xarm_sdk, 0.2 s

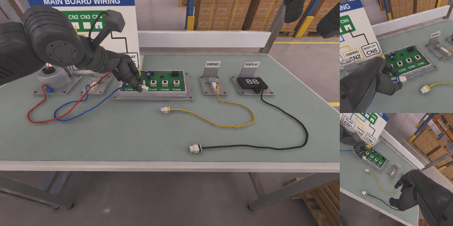R 417 -128 301, 0 0 -100, 100 0 0, 17, tips 15 24 125, 15 69 126, 6 44 75, -10 40 66, -21 39 60. L 625 97 80, 0 -44 -90, -100 -1 0, 5, tips 15 -32 124, 15 -60 126, 7 -44 65, -10 -41 58, -21 -41 52. Base. Head 0 25. Camera 269 0 323, 69 0 -72, 0 -100 0
right.set_servo_cartesian([417.2, -128.0, 301.4, -179.8, 0.1, 90.0])
right.set_gripper_position(154)
right.move_thumb(14.9, 23.8, 124.6)
right.move_index(15.1, 68.9, 125.5)
right.move_middle(6.1, 43.5, 74.7)
right.move_ring(-9.9, 40.2, 66.3)
right.move_little(-20.8, 39.3, 59.6)
left.set_servo_cartesian([625.0, 96.9, 79.9, -180.0, -26.2, -89.5])
left.set_gripper_position(46)
left.move_thumb(15.3, -32.3, 124.4)
left.move_index(15.4, -60.5, 125.7)
left.move_middle(6.7, -44.4, 65.2)
left.move_ring(-9.6, -40.6, 58.0)
left.move_little(-21.3, -40.7, 52.4)
base.move(0.0, 0.0, 0.0)
head.move(0.0, 25.0)

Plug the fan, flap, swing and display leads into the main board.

right.set_servo_cartesian([417.0, -128.2, 301.5, -179.8, 0.0, 90.0])
right.set_gripper_position(151)
right.move_thumb(14.7, 23.9, 124.7)
right.move_index(14.7, 68.4, 125.0)
right.move_middle(6.0, 43.9, 74.3)
right.move_ring(-10.0, 40.3, 66.7)
right.move_little(-21.2, 39.4, 59.5)
left.set_servo_cartesian([631.8, 89.4, 108.6, -180.0, -16.7, -89.6])
left.set_gripper_position(0)
left.move_thumb(15.5, -41.2, 121.6)
left.move_index(17.1, -50.9, 122.5)
left.move_middle(6.7, -44.9, 63.1)
left.move_ring(-9.6, -41.1, 57.2)
left.move_little(-21.1, -41.1, 51.6)
base.move(-0.2, 0.3, 0.0)
